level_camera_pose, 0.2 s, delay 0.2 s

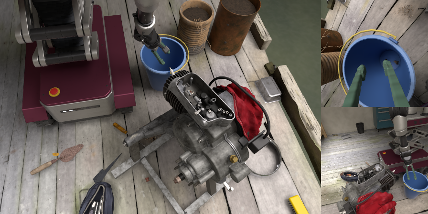R 53 914 763, 35 90 26, -41 40 -82, 43. Camera 1204, 3 88 47, 100 -4 0
R513729441535590526459540418043

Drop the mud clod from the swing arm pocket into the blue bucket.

R513728440536590526458540418027
